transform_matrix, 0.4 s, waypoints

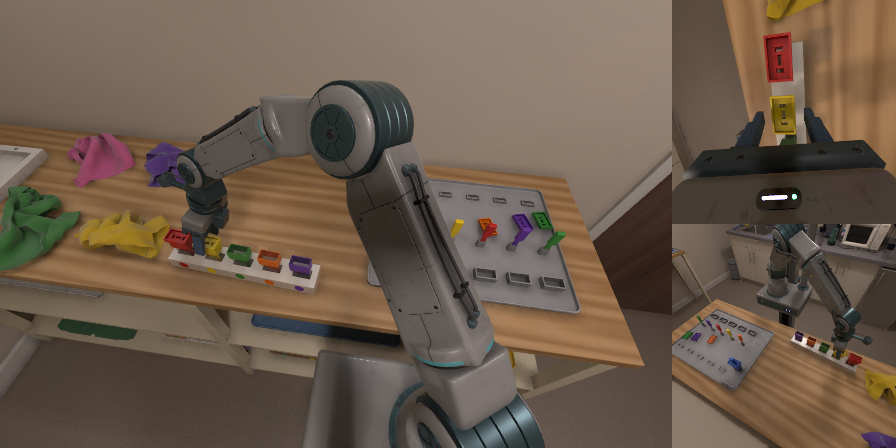R 370 521 967, -11 25 -96, 99 -6 -13, 56. Base. Camera -2 162 1574, 60 9 -79, 15 -99 0
matrix: 0.092 0.989 -0.113 0.370 0.967 -0.062 0.246 0.521 0.237 -0.132 -0.963 0.967; gripper: 0.056
base: 0.000 0.000 0.000

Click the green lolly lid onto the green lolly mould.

matrix: 0.147 0.984 -0.097 0.385 0.960 -0.119 0.252 0.475 0.237 -0.130 -0.963 0.997; gripper: 0.070
